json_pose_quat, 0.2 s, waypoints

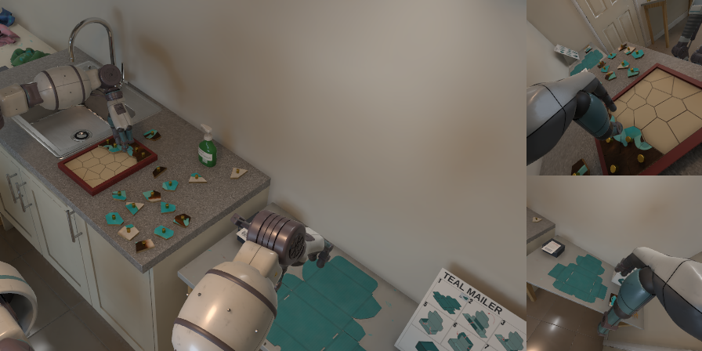R 606 -571 1354, 0 0 -100, 100 0 0, 119, tips 21 -14 152, 30 130 154, 6 130 155. L 793 432 986, -2 -2 -100, 9 100 -2, 15, tips 21 -33 153, 23 -83 155, 9 -54 91. Base. Camera -17 -980 2286, 57 49 -66, 71 -70 10
{"right": {"position": [0.606, -0.571, 1.354], "rotation": [0.001, -0.707, -0.707, 0.000], "gripper": 0.119, "thumb": [0.021, -0.014, 0.152], "index": [0.030, 0.130, 0.154], "middle": [0.006, 0.130, 0.155]}, "left": {"position": [0.793, 0.432, 0.986], "rotation": [0.011, -0.048, -0.999, 0.012], "gripper": 0.015, "thumb": [0.021, -0.033, 0.153], "index": [0.023, -0.083, 0.155], "middle": [0.009, -0.054, 0.091]}, "base": [0.000, 0.000, 0.000]}

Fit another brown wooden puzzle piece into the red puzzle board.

{"right": {"position": [0.606, -0.571, 1.355], "rotation": [0.001, -0.707, -0.707, 0.001]}, "left": {"position": [0.788, 0.377, 0.987], "rotation": [0.002, 0.096, -0.995, 0.018], "index": [0.022, -0.083, 0.155], "middle": [0.009, -0.054, 0.093]}}
